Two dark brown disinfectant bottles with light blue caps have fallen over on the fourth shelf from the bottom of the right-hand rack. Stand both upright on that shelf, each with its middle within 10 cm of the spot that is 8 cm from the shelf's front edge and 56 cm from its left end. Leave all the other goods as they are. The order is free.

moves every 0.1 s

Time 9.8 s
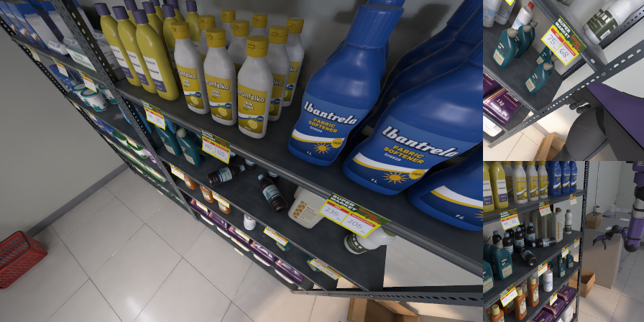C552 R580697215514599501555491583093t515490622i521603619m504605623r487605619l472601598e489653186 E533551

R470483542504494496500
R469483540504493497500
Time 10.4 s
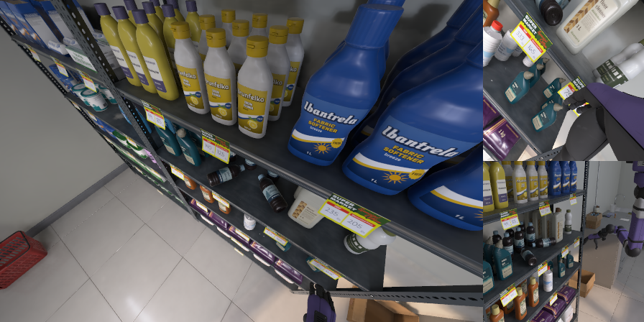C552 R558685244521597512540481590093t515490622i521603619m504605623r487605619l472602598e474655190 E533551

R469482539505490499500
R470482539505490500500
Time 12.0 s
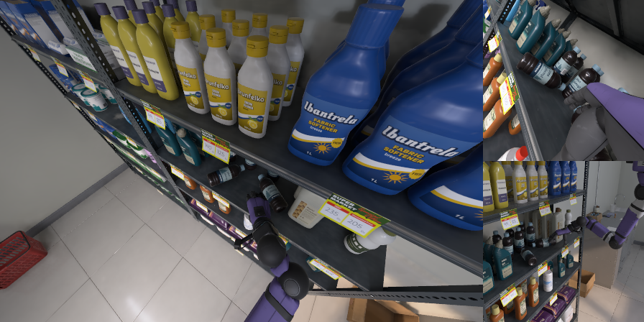C552 R510658317496594534485466593093t515490622i521603619m504605623r487605619l472602598e493649213 E533551

R477487547498491503500
R476487547497491503500
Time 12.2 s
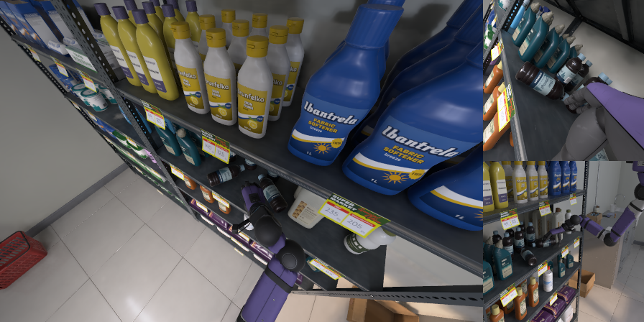C552 R506656324493595532481467592093t515490622i521603619m504605623r487605619l472602598e497646222 E533551

R476487547496491503500
R476488546495491503500
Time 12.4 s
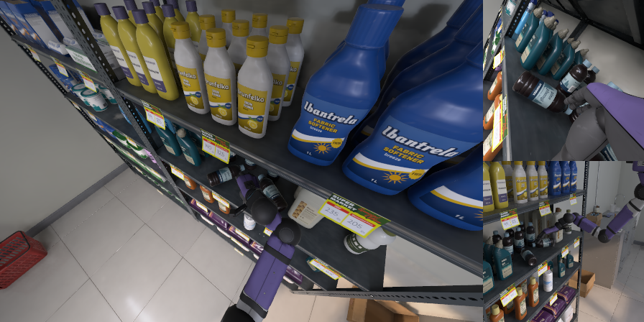C552 R499652337488596527474471592093t515490622i521603619m504605623r487605619l472602598e500640232 E533551

R476489543494491503500
R477490540493492503500
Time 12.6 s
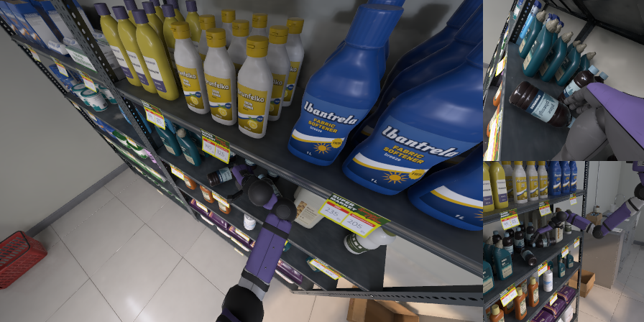C552 R495651343485596523469473591093t515490622i521603619m504605623r487605619l472602598e501634242 E533551

R479492536492493502500
R480495532492494501500
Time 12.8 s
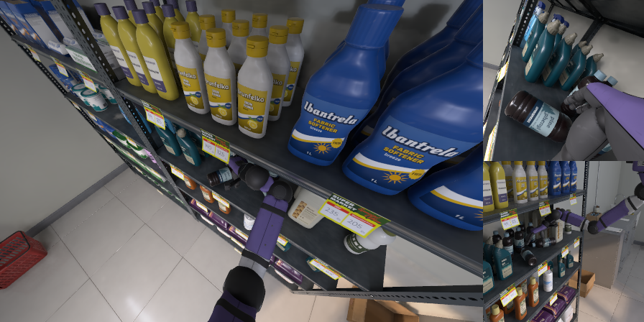C552 R489649353482597514464480591093t515490622i521603619m504605623r487605619l472602598e502626251 E533551

R482497527492495501500
R484499522492496501500
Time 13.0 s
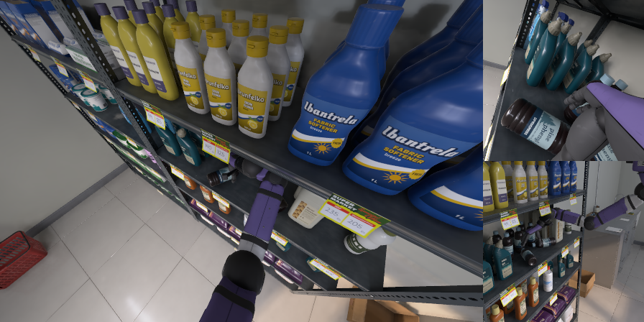C552 R486648358481598508461485591093t515490622i521603619m504605623r487605619l472602598e502618258 E533551

R487499517493497500500
R489499513494498500500
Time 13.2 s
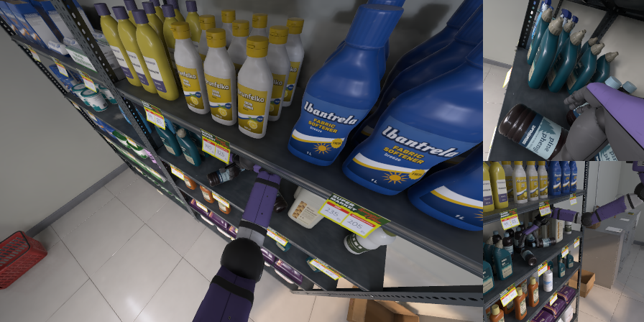C552 R483648360481598503459489591093t515490622i521603619m504605623r487605619l472602598e501611263 E533551

R493499507
hold
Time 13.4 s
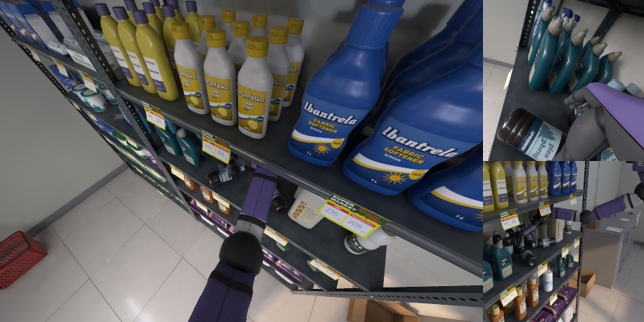C552 R482648362481598500458491591093t515490622i521603619m504605623r487605619l472602598e501608266 E533551

hold
hold
hold
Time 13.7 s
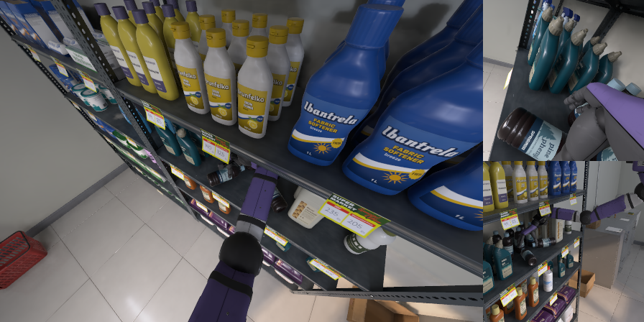C552 R482648362481598501458491591093t515490622i521603619m504605623r487605619l472602598e501608266 E533551

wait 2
R501500501
hold
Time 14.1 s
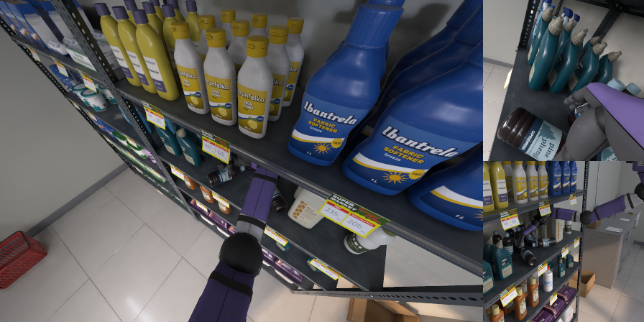C552 R482648362481598501459491591093t515490622i521603619m504605623r487605619l472602598e501608266 E533551

hold
hold
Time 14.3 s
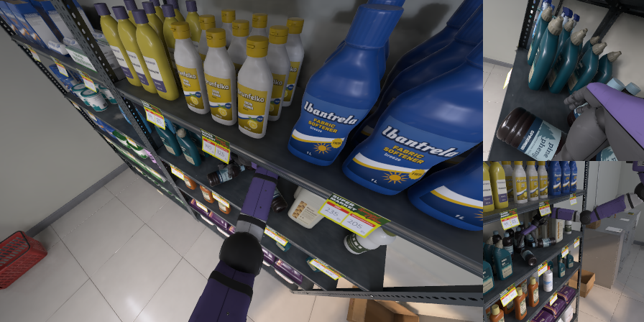C552 R482648362481598501459491591093t515490622i521603619m504605623r487605619l472602598e501608266 E533551

R500515501500499500500t500504500i500496501m500496500r500496500l500497502
R499530501t500512500i500489503m500488500r500488500l500492504
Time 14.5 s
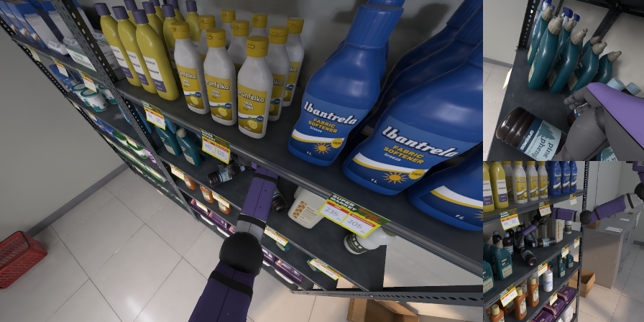C552 R482650363481598501458491590093t515491622i521602619m504604623r487604620l472601599e501608266 E533551

R497538500500499500500t500512500m500488500r500488500l500491504
R497535501500499500500t500511500m500488500r500490500l501492504
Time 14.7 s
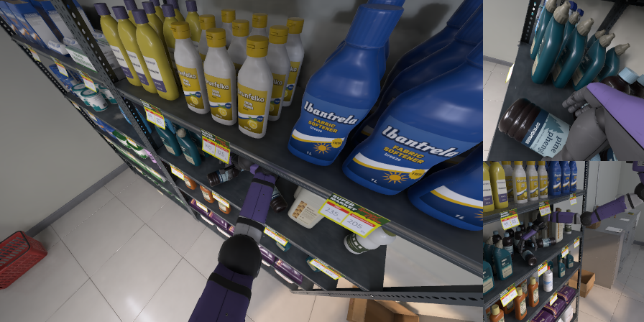C552 R482658363480598500457491590079t515500622i521594622m504595623r488595620l472594602e500610265 E533551

R497528501t500511500i500490501m500488500r500489500l501494502
R498519501t500510500i500483501m500488500r500489500l500494502
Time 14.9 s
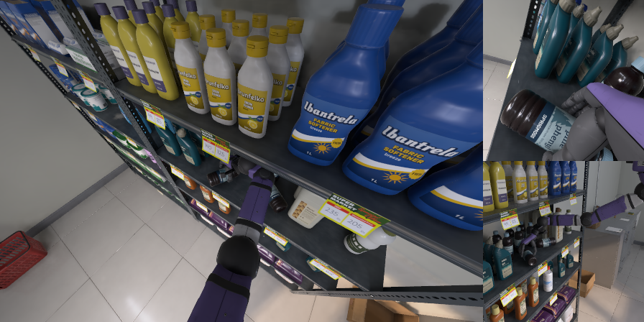C552 R481664363480598500457492590068t515506622i521590622m504588623r488589620l472590604e499611264 E533551

R499510500t500508500i500483501m500488500r500490500l500493502
Rt500497500i500498500m500500499r500501500l500493502
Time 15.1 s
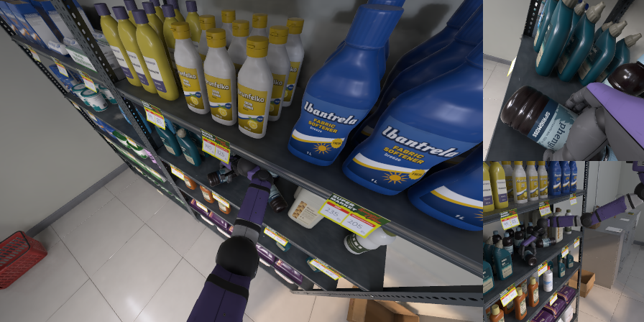C552 R481666364480598500457491590061t515506622i521583623m504583623r488583620l472586605e498611264 E533551

Rt500511499i499495500m500500499r500500499
Rt501525497i499489500m500497499r500499499l500497501
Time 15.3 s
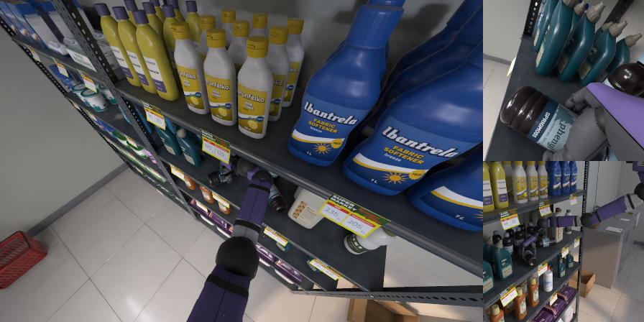C552 R481666363480598500457491590062t515506622i521584623m504584623r488584620l472583606e498611264 E533551

Rt502532494i499483499m500491499r500496500l500503499
Rt502530495r500495500l500501500
Rt502532493i500478498m500487498
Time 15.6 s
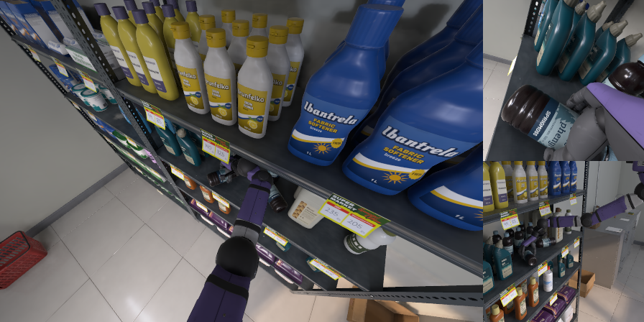C552 R481667363481598500457491590059t515509622i521583623m504583623r487584619l472585605e498612264 E533551

Rl500502500
Rm500488498l500499500
Rr500495500
Rl500499500
Ri499480498l500503499
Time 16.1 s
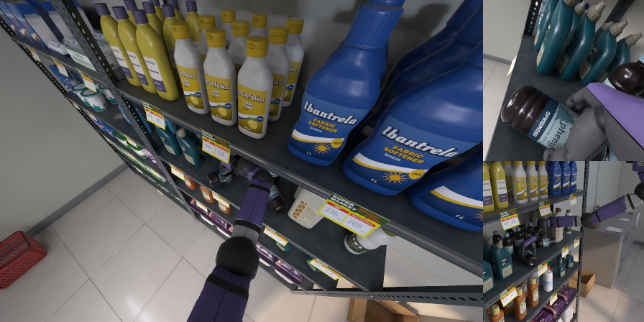C552 R481667363481598500457491590059t515509623i522583623m504583623r487583619l472585605e498611264 E533551

hold
Rl500504499
R500500499
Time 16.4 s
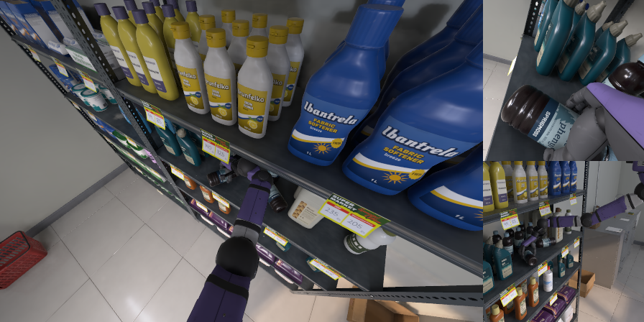C552 R481667363481598500457491590059t515509623i521583623m504583623r487583619l472588604e498611264 E533551

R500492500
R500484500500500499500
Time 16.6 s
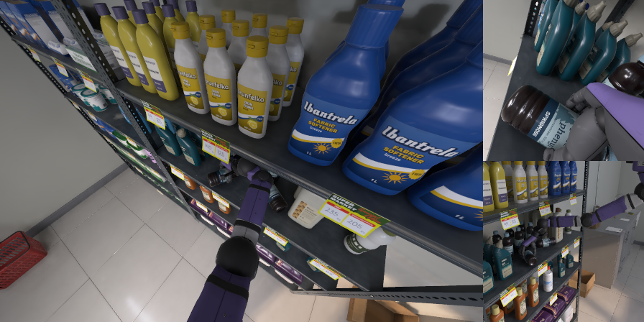C552 R481666363480598500457492590059t515509623i521583623m504583623r487583619l472590604e498611264 E533551

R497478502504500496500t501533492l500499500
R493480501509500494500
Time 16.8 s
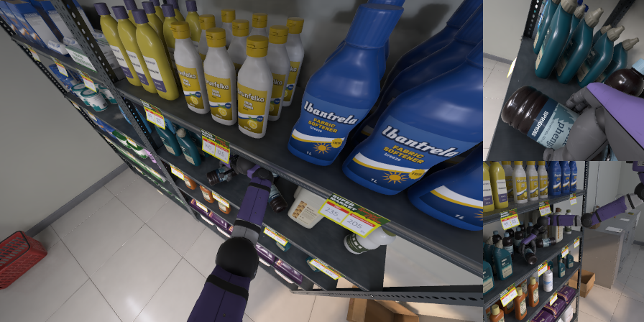C552 R480662363483599502456491590059t515509623i521583623m503582623r487582619l472589604e498613264 E533551

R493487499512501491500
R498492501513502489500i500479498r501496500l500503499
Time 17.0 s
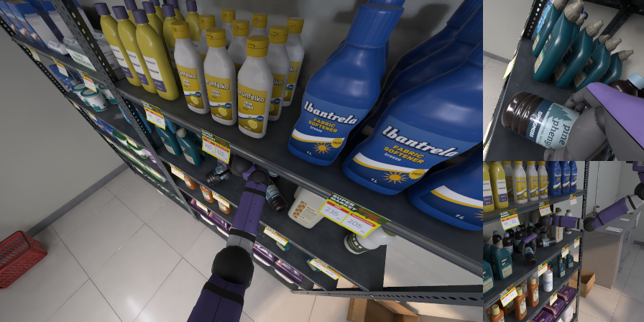C552 R479659363489599511456486589058t515509623i521583623m503582623r487581619l472589604e495620259 E533551

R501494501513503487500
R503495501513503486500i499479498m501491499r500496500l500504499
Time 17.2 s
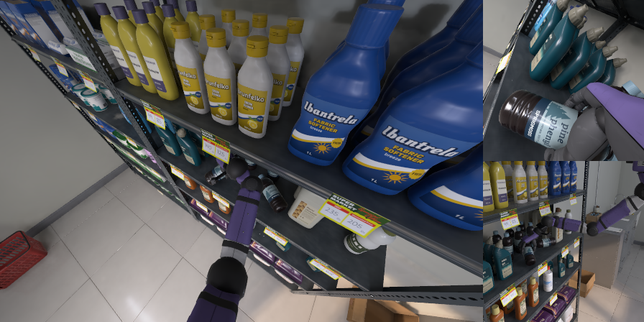C552 R480658364498598520457481588058t515509623i522583623m504581623r488581620l473591603e491626254 E533551

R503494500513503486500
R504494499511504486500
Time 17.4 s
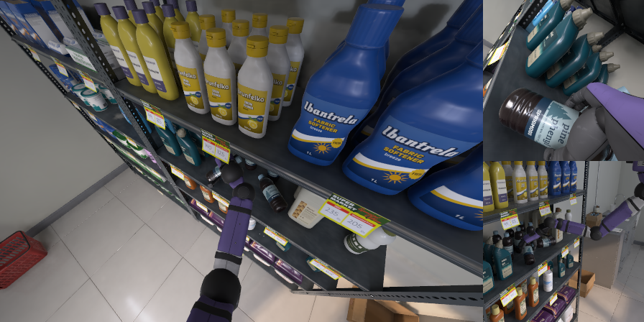C552 R481657364509595529456477587058t515509623i521583623m504581623r487580620l472593603e487632249 E533551

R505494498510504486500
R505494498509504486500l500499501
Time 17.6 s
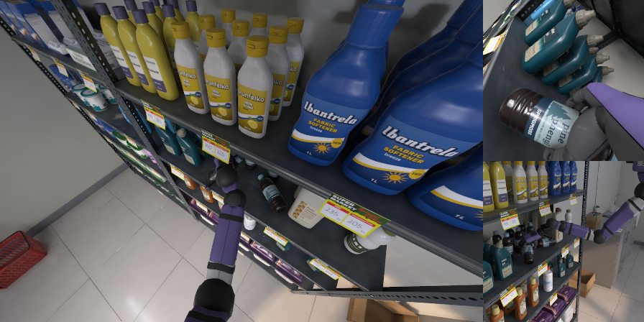C552 R482655364518592535457475587058t516509623i521583623m504581623r487580620l472593603e483636245 E533551

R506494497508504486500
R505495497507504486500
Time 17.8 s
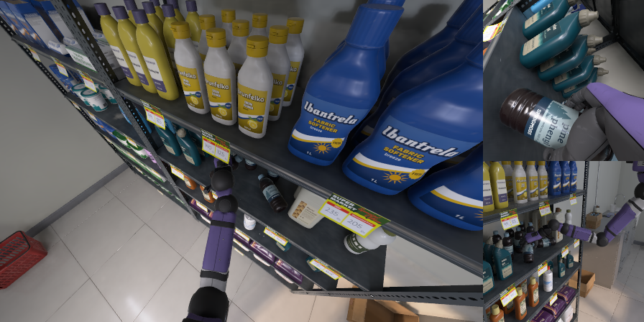C552 R483654364528587540457474587058t516509623i521583623m504581623r487580620l472592603e480639241 E533551

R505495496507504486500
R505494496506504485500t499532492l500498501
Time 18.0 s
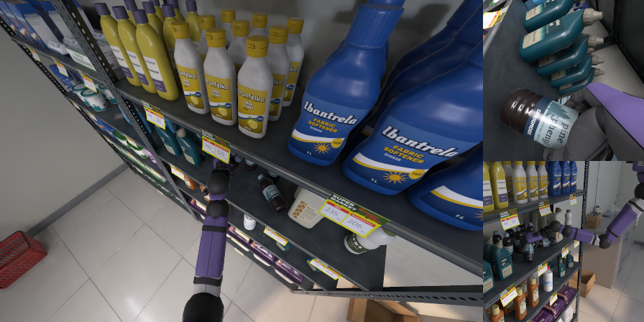C552 R484653363535584542457474587058t516509623i521583623m504581623r487580620l472592603e476641238 E533551

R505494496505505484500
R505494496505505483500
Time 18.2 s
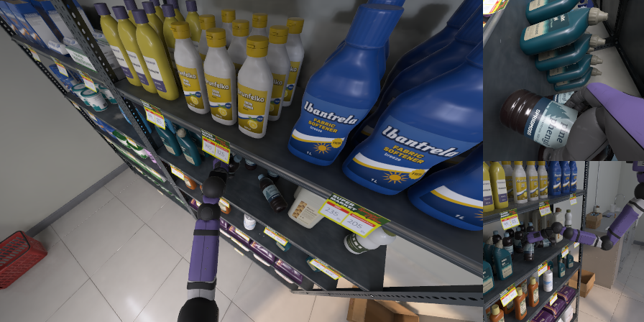C552 R486652362548576544457476587058t516509623i521583623m504581623r487580620l472591604e473642236 E533551

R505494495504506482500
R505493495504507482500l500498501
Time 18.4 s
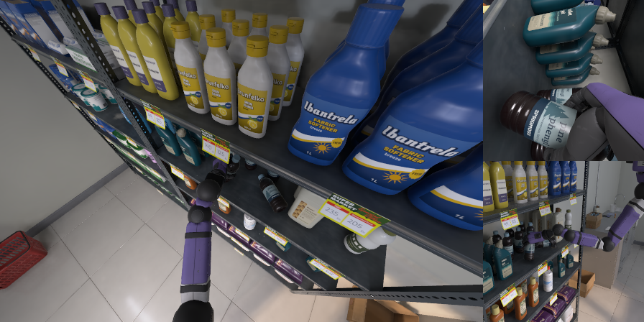C552 R488651361558568544458478588058t515509623i522583623m504581623r487580620l472590604e470643235 E533551

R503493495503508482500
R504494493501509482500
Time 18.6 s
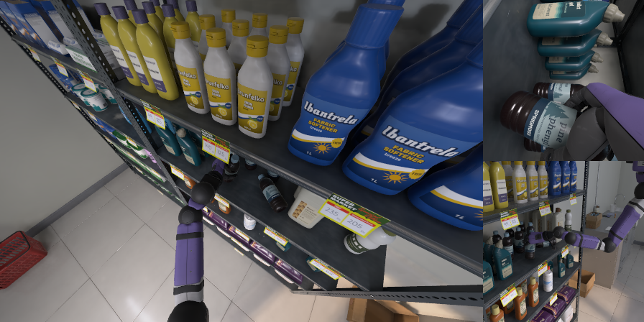C552 R489649359569559542461481590058t515509623i522583623m504581623r487580620l472589604e467643235 E533551

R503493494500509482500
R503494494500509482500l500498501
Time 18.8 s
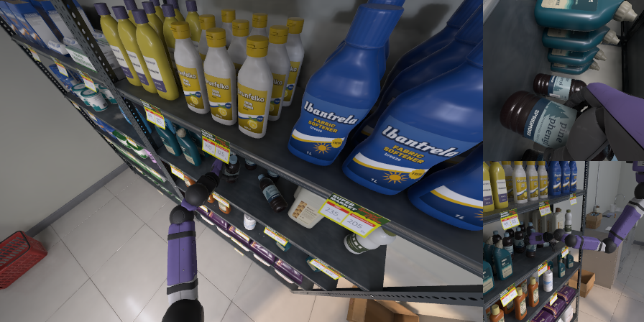C552 R491648357579549537464486592057t515509623i522583623m504581623r487580620l472588605e464642236 E533551

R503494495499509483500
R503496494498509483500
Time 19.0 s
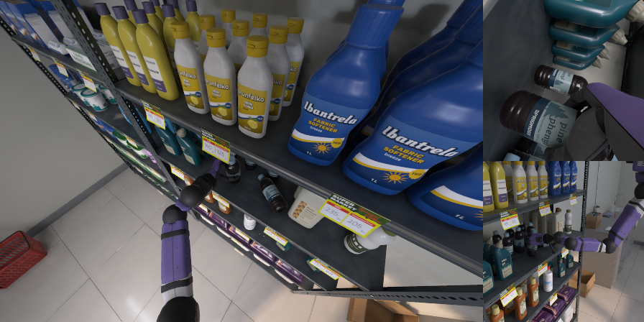C552 R492647356586539532469491595057t516509623i522583623m504581623r487580620l472587605e461641237 E533551

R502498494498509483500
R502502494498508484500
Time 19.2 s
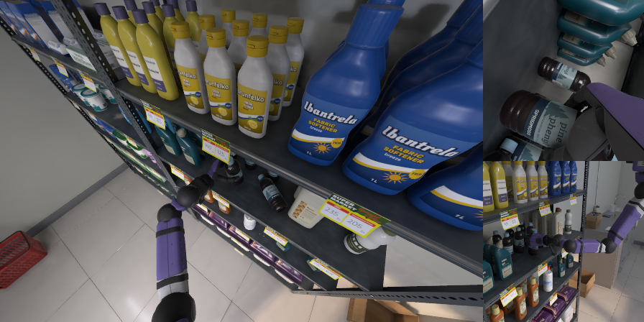C552 R492646354592528525475496597057t516509623i522583623m504581623r487580620l472587605e459640238 E533551

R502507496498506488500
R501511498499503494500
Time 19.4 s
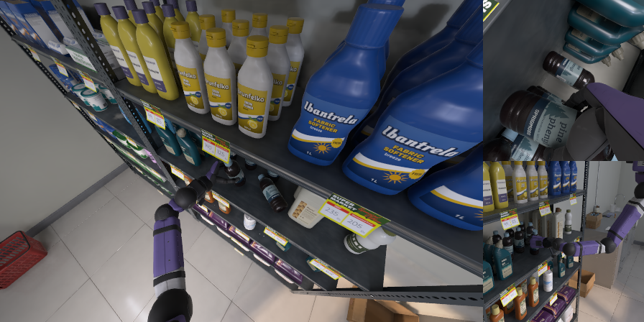C552 R493647353596520521479500598057t516509623i522583623m504581623r487580620l472587605e457639240 E533551

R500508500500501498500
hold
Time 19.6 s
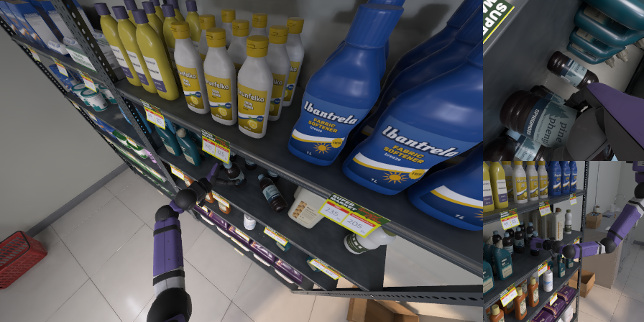C552 R493650352596518519480500598057t516510623i522583623m504581623r487580620l472587605e457638240 E533551

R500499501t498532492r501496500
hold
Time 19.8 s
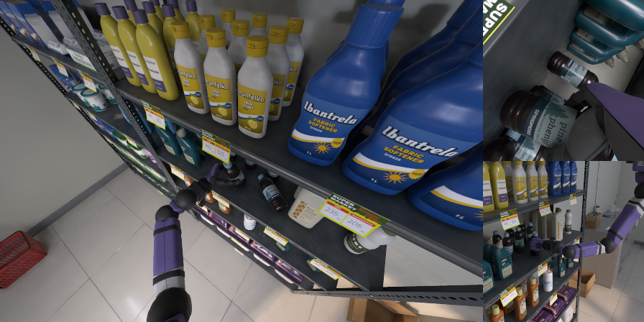C552 R493650352596518520480500598057t516509623i522583623m504581623r488579620l472587605e457638240 E533551

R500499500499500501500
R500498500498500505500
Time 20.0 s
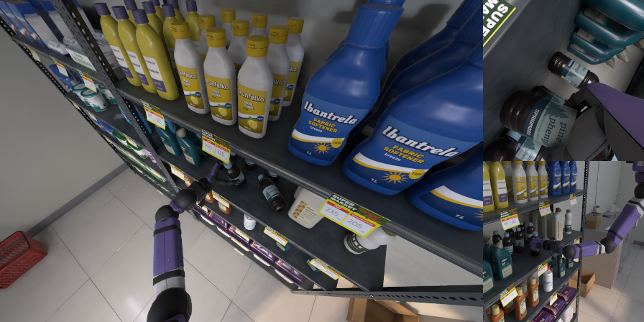C552 R493650352596519519480501598057t516509623i522583623m504581623r488579620l472587605e457638240 E533551

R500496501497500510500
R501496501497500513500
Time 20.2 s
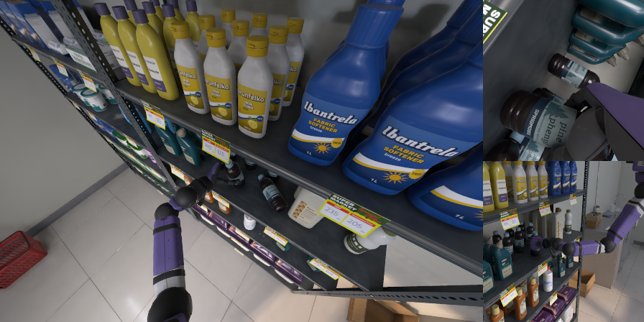C552 R493650352595525519480501598057t516509623i522583623m504581623r488579620l472587605e457638240 E533551

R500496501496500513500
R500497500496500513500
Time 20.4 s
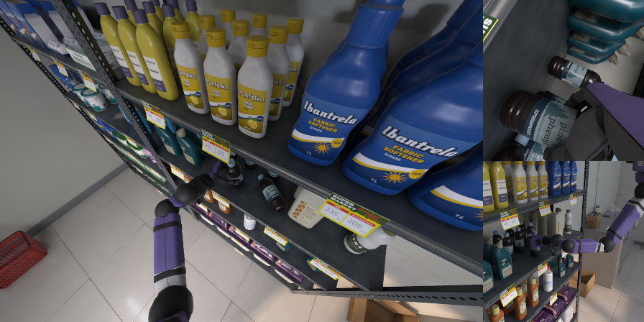C552 R493649352591537518480502598057t516509623i522583623m504581623r488579620l472587605e458638241 E533551

R500496501497500512500t497532492l501499500
R501499501498501508500
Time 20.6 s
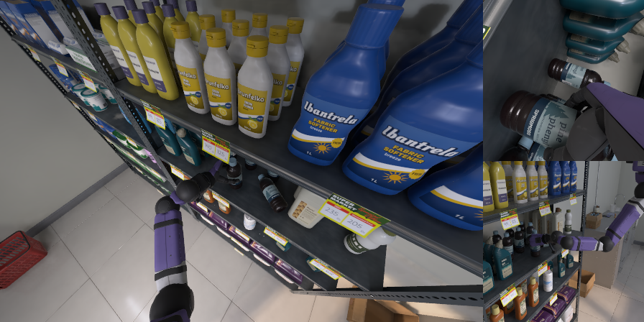C552 R493649352588545517479503598057t516509623i522583623m504581623r488579620l473586605e458637243 E533551

R501503501
R500505500m501491498l500503499
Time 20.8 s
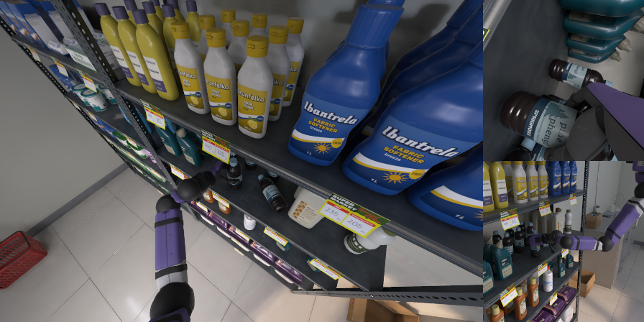C552 R493650353587546516480503598057t515509623i522583623m504581623r488580620l473586605e458636243 E533551

R500505499
R499505500
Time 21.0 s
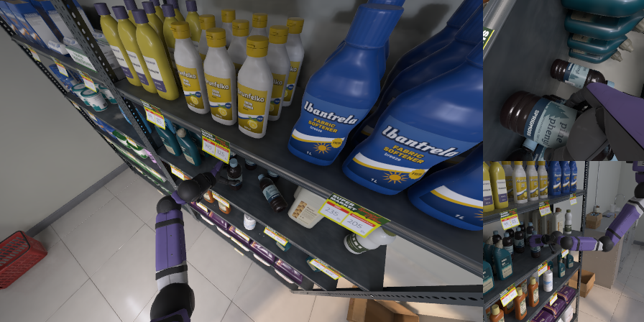C552 R493652352587546516480503598057t515509623i522583623m504581623r488580620l473589604e459637243 E533551

R499505500r500496499l499502499
R500499500
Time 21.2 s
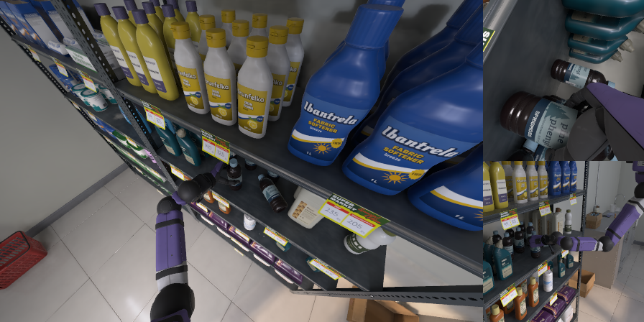C552 R493652353587546517480502598057t513510623i522583623m504581623r488580620l473589604e459637243 E533551

Rt500532492r500496499l499503499
Rl500505498
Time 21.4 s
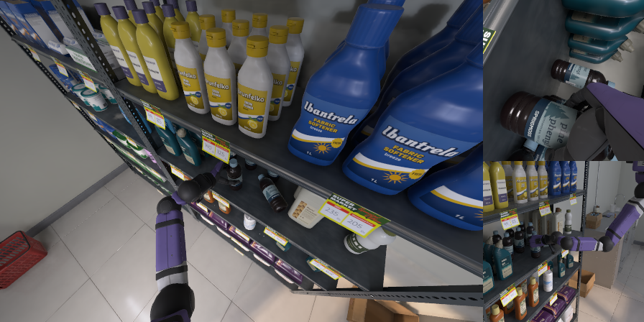C552 R493652352587546517480503598057t514510623i522583623m504581623r488580619l472592603e459637243 E533551

hold
hold
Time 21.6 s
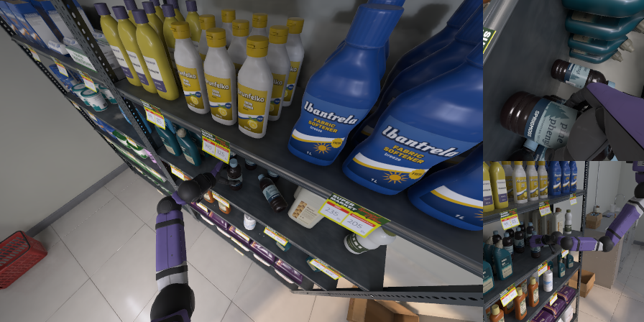C552 R493652352587546517480503598057t514510623i522583623m504581623r488580619l472595602e459637243 E533551

Rt500532492r501497500l499504499
Rt500531493l500503499
Rt500515498i499490500m500496499r500498500l500501500
R500500500t499500500i500501500m500501500r499500500l500498501
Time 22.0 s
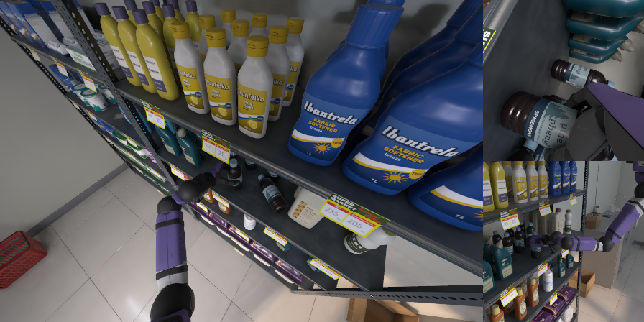C552 R493652352587546517480503598059t514509623i522583623m504581623r488580619l472597601e459637243 E533551

Rt500499500i500502500m500502500r500502500l500500499
Rt499498500i500503500m500503500r500503500l500501499
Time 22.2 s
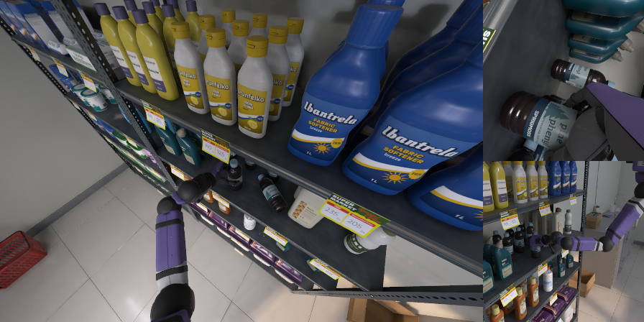C552 R494652352587546517480503598062t514507623i522585623m504582623r487581619l472596601e459637243 E533551

Rt500498500i500504500m500504500r500505500l500500499
Rt500494499i500507499m500509500r500510500l500501500
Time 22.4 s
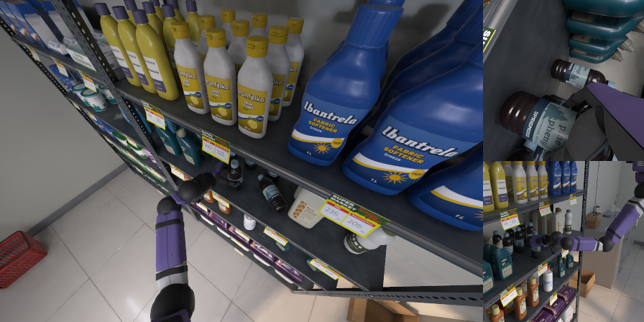C552 R494652352587546517480503598068t514504623i522588623m504586623r488585619l472597600e459637243 E533551

Rt500492499i500508499m500511500r500511500
Rt501494499i499506499m500508500r500509500l500503499
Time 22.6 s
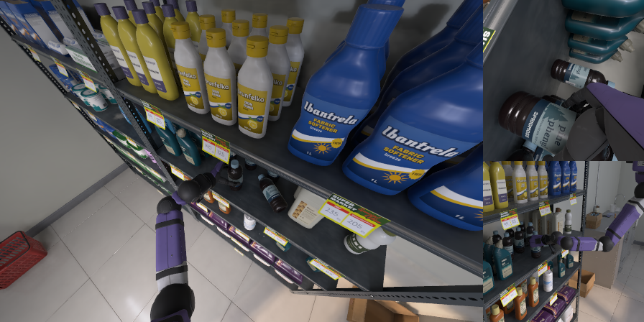C552 R493652352587546517480503598079t514499622i522594622m504593623r488593620l472598600e459637243 E533551

R500500500t501499500l500503498
hold
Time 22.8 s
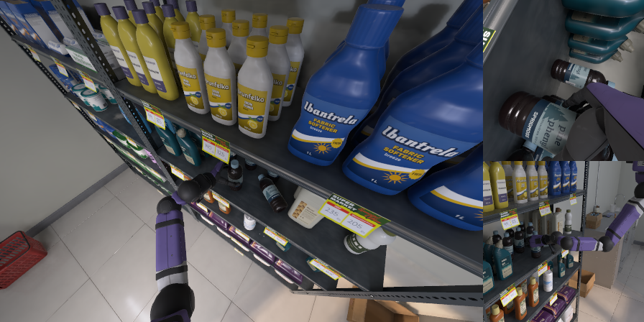C552 R493652352587546517480503598082t515498622i521595622m504595623r487595620l472600599e459637243 E533551

Rt500502500
hold
Rl500499501
Rl500497502
Rl500496502
